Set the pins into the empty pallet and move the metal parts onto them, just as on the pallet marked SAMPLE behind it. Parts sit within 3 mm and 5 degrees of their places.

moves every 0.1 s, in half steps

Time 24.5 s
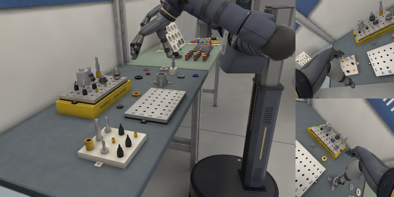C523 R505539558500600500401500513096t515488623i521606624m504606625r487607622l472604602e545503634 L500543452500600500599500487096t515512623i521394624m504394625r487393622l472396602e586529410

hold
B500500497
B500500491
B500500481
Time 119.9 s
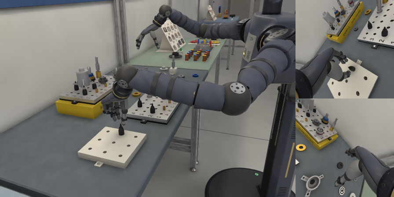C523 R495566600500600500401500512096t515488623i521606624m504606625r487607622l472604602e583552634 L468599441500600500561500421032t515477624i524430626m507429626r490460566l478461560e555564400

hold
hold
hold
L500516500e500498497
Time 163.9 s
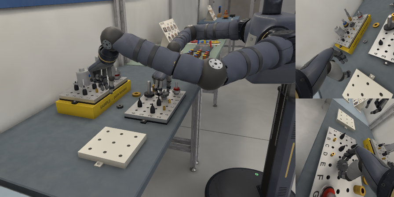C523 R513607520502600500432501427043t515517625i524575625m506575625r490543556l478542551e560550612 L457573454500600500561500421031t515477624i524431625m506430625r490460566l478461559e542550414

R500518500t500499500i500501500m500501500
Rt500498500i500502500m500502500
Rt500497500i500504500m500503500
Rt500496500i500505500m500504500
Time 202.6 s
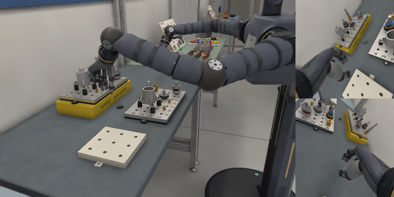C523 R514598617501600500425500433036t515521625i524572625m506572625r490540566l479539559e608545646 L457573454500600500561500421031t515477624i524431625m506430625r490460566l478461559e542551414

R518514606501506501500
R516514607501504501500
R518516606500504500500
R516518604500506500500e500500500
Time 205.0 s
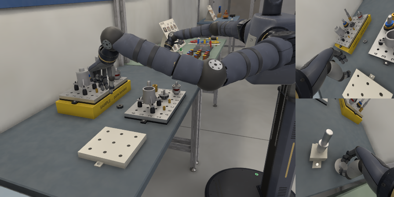C523 R521614661500600500421500439022t515525624i524562626m506562625r490540566l479539559e607550645 L457573454500600500561500421031t515477624i524431625m506430625r490460566l478461559e542550414

Ri500501500m500495500
Rt500502500i500499500m500499500
Rt501512498i499495499m500496498r500500498l500500499
Rt502522494i498490497m499492496r500500497l500500498
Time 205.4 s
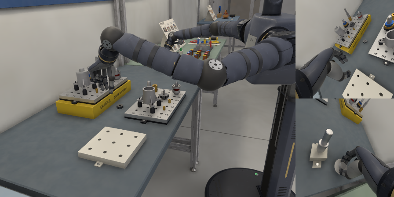C523 R521614661500600500421500439018t515526624i524560626m507559625r490540565l479539559e607550645 L457573454500600500561500421031t515477624i524431625m506430625r490460566l478461559e542550414

Rt502527491i498488495m499489494r500500497l501500497
Ri498488495r500500497
Rt502526491i498486495m499487494r500500497l501501497
Rr500500497
Rr500500497l500500498
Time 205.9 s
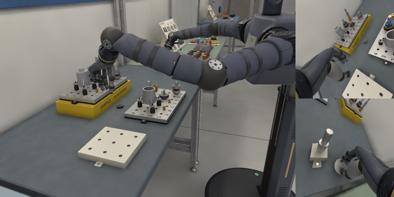C523 R521614661500600500420500439016t515528624i525559625m505558625r490540561l479540555e607550645 L457573454500600500561500421031t515477624i524431625m506430625r490460566l478461559e542550414

R499498499r500500497l500500498
R499488490
R495474477
R491464449m501489495r500501498l500501499
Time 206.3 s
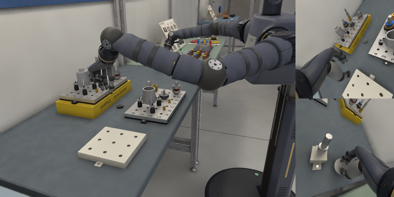C523 R520611659500600500421500439015t515528624i525559626m505557625r490540558l479540553e608549646 L457573454500600500561500421031t515477624i524431625m506430625r490460566l478461559e542551414

R487462417
R485468400
R484474396r499501499l500501499
R482476394e499486501
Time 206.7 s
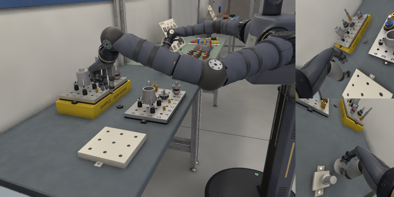C523 R518605641500600500420501439015t515528624i525559626m507558625r490541557l479541552e612547647 L457573454500600500561500421031t515477624i524431625m506430625r490460566l478461559e542550414

R482476394
R484476393t503525491i496485494r500502499
R484476393
R482476394
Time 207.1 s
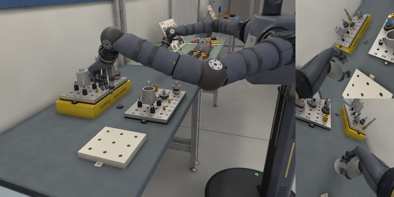C523 R514600615500600500420500439015t515528624i526559626m507558625r490543556l478542551e608545646 L457573454500600500561500421031t515477624i524431625m506430625r490460566l478461559e542550414

R482478394
R482476394e454488488
R482476394e447484483
R484476393
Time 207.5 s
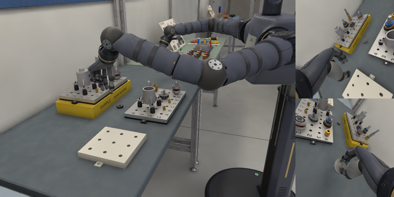C523 R510595591500600500421500439015t515528624i526559626m507558625r490543556l478542551e598543643 L457573454500600500561500421031t515477624i524431625m506430625r490460566l478461559e542551414

R484478393
R484478396
R484476396t504525492i495485494
R482476394e431480457
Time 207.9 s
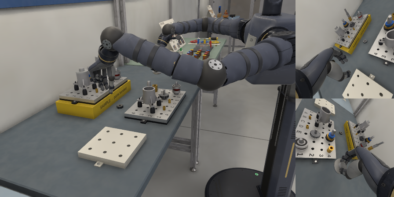C523 R506590568500600500421500439015t515528624i525559626m507558625r490543556l478542551e584541636 L457573454500600500561500421031t515477624i524431625m506430625r490460566l478461559e542551414

R482476394e433476453
R482476394
R485478395
R485476395
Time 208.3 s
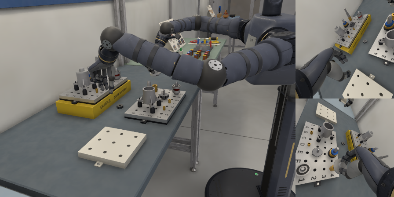C523 R502585544500600500421501439016t516528624i524560626m507558625r490543556l478542551e569537624 L457573454500600500561500421031t515477624i524431625m506430625r490460566l478461559e542551414

R484476396e438478426
R482476394e443478422
R482478394e449482420
R484478393e452484411
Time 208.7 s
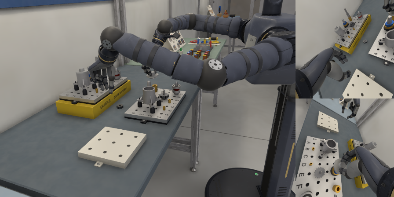C523 R498580520501600500420501439016t516528624i524560626m507558625r490543556l478542551e556532606 L457573454500600500561500421031t515477624i524431625m506430625r490460566l478461559e542550414

R485480395e459486410
R485492400e466492412
R487506412e473500419
R491520443
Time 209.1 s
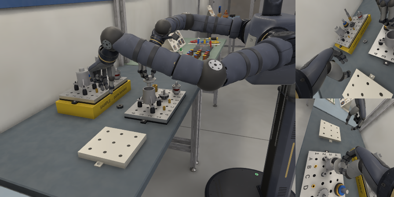C523 R495578498501600500421501439016t516528624i524560626m507558625r490543556l478542551e548531587 L457573454500600500561500421031t515477624i524431625m506430625r490460566l478461559e542551414

R495526477t501526491
R499516496
hold
R501500501
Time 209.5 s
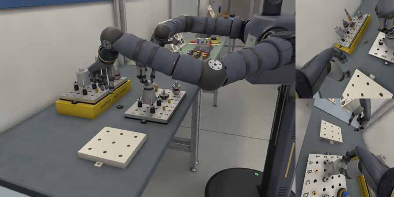C523 R495582495500600500420500439016t516528624i524560626m507558625r490543556l478542551e547533583 L457573454500600500561500421031t515477624i524431625m506430625r490460566l478461559e542551414

hold
hold
R500502500503500506500
R500506500505500509500
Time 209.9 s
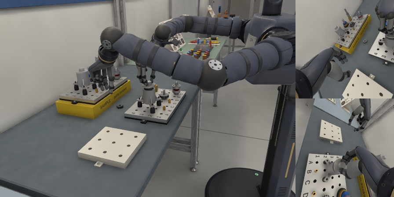C523 R495582495500600500420500439016t516528624i524560626m507558625r490543556l478542551e547533584 L457573454500600500561500421031t515477624i524431625m506430625r490460566l478461559e542551414

R500508500504500507500
R501508501503500506500
R501510501
R500508500
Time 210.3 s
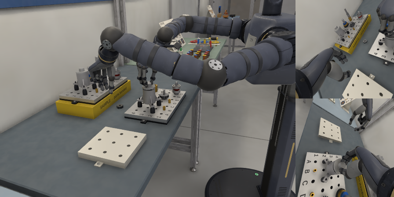C523 R494584495494600503421497439016t516528624i524559626m507558625r490543556l478542551e547533584 L457573454500600500561500421031t515477624i524431625m506430625r490460566l478461559e542550414

R500506500
R500502500
hold
hold
R500502500t500513496i499492497m499494497
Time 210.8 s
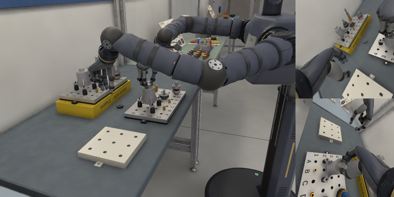C523 R494585495494600503421497439016t516528624i524560626m507558625r490543556l478542551e547533583 L457573454500600500561500421031t515477624i524431625m506430625r490460566l478461559e542551414

R500504500t501500500i500499500m500499500
Rt500498500i500502500m500502500
R501502501t500498500i499503500m501503500
Rt500497500i499504500m500504500
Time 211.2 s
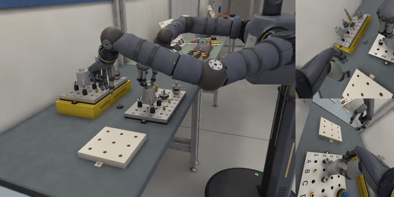C523 R494585495494600503421497439021t516526624i524563626m507560626r490543556l478542551e547534584 L457573454500600500561500421031t515477624i524431625m506430625r490460566l478461559e542550414

Rt500493500i500509500m500511500r500499502l500499501
R500502500t499491500i500510500m500512500r500497503l501497503
Rt499491500r500498506l501498505
Rt499493500i500503499m500503499r500499504
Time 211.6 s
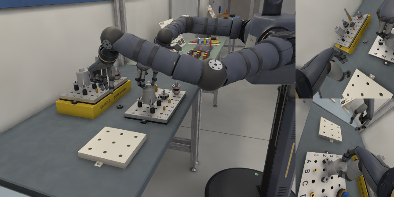C523 R494586495494600503420498439040t515517624i524573626m507572626r490540560l479539555e547534583 L457573454500600500561500421031t515477624i524431625m506430625r490460566l478461559e542551414

Rt499496500i500500499l500500502
Rt500503500i500499500r500500502l500500502
Rt500505500
Rr500500502
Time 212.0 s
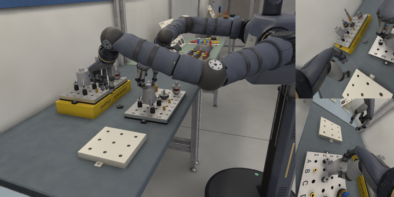C523 R494586495494600503421497439038t515519624i524572626m507572625r490541563l478539557e547534583 L457573454500600500561500421031t515477624i524431625m506430625r490460566l478461559e542551414

Rm500500501r500500502l500500502
R501488501t500503500i500498500r500500503
R501466504t501512498i499493499m499495499r500500501l501500500
R507454523500502500500t502522495i499488497m499490496r500500497l501501497
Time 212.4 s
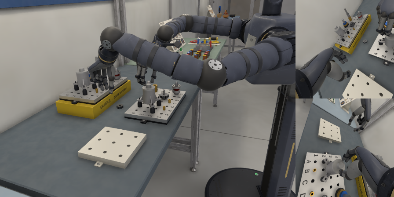C523 R494582496494600503420497439032t515523624i523569625m506571625r490540565l478539559e547532584 L457573454500600500561500421031t515477624i524431625m506430625r490460566l478461559e542550414

R517456557500504500500t502524494i499488497m499488496r500500497e520472555
R524468586499504499500t499493502i501506501m500503502r500500502l500500502e529478576
R529486601500504497500i501510502r500500502l500499503e537492588
R529500603500506497500r500500502e544502593
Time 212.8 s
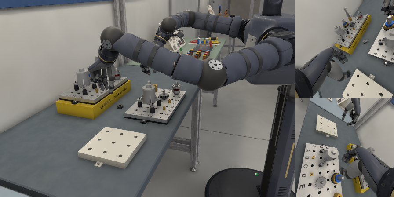C523 R500576515495600503418498442027t515527624i524569625m506569625r490540565l479539559e553528600 L457573454500600500561500421031t515477624i524431625m506430625r490460566l478461559e542551414

R529504601499506499500r500500501e549506590
R529506601500504497500e554506583
R531506602500504497500
R531504602500506497500
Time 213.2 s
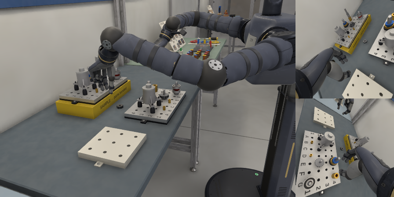C523 R506577535496600503416498445031t515524624i524570625m506570626r490540566l479539559e565530619 L457573454500600500561500421031t515477624i524431625m506430625r490460566l478461559e542551414

R529504601500506497500
R529504601499504499500
R529506601499504499500e581512562
R529506601500504497500e581508553
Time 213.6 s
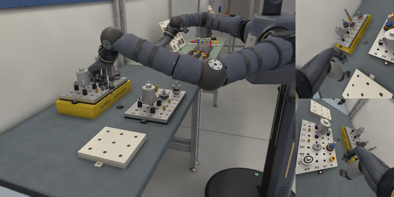C523 R513578560497600502414498449031t515524624i524570625m506570626r490540566l479539559e582533634 L457573454500600500561500421031t515477624i524431625m506430625r490460566l478461559e542550414

R531504602501506499500e581512545
R531504602501506499500e586514541
R529504601500504497500e586514535
R529504601499504499500e585514528
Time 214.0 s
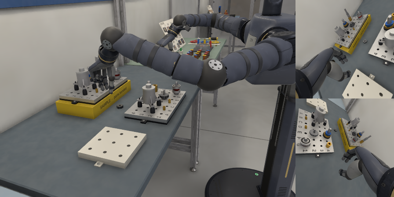C523 R520579583498600502412499452031t515524624i524570625m506570626r490540566l479539559e601536644 L457573454500600500561500421031t515477624i524431625m506430625r490460566l478461559e542551414

R529504601499506499500
R529506601500506497500
R529506601500504497500
R529504601500504500500
